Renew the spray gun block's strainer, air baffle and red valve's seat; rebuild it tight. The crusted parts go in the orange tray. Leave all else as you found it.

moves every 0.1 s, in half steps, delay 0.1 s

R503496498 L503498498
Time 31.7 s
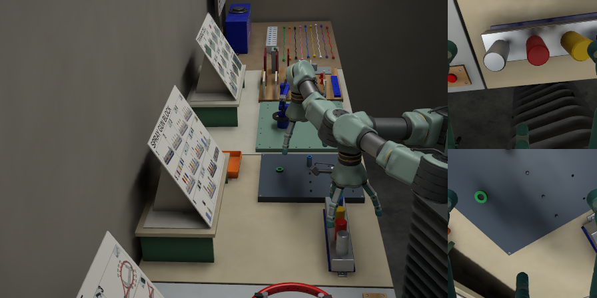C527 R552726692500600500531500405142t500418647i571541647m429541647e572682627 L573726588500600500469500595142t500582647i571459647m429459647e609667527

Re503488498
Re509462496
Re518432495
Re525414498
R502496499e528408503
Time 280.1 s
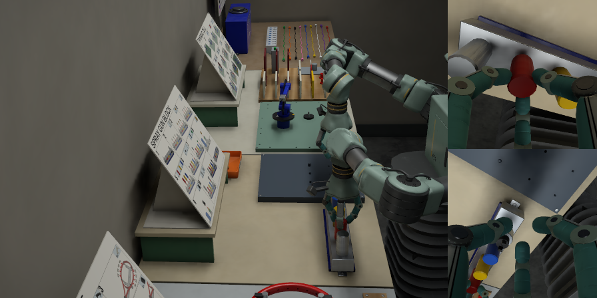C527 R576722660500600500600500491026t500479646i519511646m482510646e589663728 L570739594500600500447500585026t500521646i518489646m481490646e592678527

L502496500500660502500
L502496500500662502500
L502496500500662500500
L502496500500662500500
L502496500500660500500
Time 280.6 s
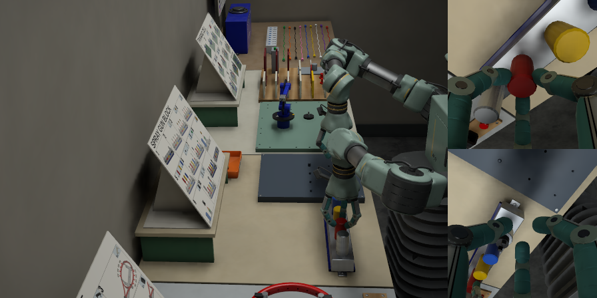C527 R576722660500600500600500491026t500479646i519511646m482510646e589663728 L570739594500600500553500585026t500521646i518489646m481490646e593673528

L502496500500660500500
L502496500500634500500
L502496500500586500500
L502496500500542500500i482513489m520508490
hold
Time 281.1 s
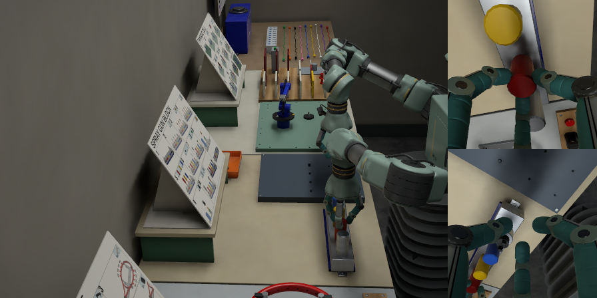C527 R576722659500600500600500491026t500479646i519511646m482510646e589663728 L570739594500600500599500511026t500521646i518489646m482490646e594670528

hold
hold
L502496502500498500500t500488495i486510492m515507493
Lt500496499i495503498m505502498
L502496502500496500500t500501500i501500500m499500500
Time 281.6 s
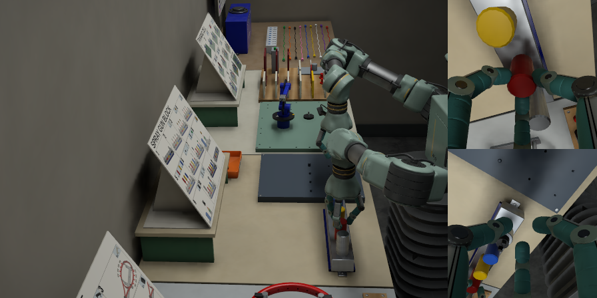C527 R576722659500600500600500491026t500479646i519511646m482510646e589663728 L570739594500600500600500508027t500521646i519489646m481489646e594670528

L502494502500488500500t500502500i502499500m498499500
L502494502500450500500t500503500i502499500m498498500
L502492500500404500500t500503500i503498500m498498500
L502490500500366500500i502499500
L502490500500348500500m499500500
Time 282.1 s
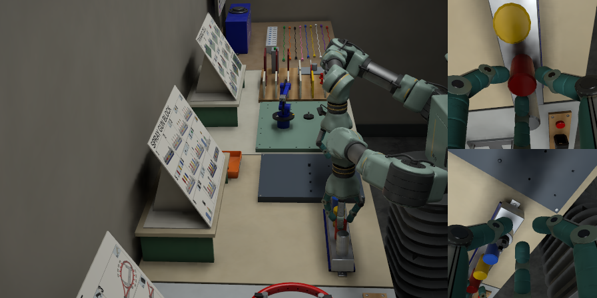C527 R576722660500600500600500491026t500479646i519511646m482510646e589663728 L570738594500600500588500547035t500526647i523487647m478487646e594671528

L502492500500342500500t500501500m499500500
L502496500500340500500t500501500i501499500m499500500
L502496500500340500500t500501500m499500500
L502498502500340500500t500501500
L502498502500340500500m499500500
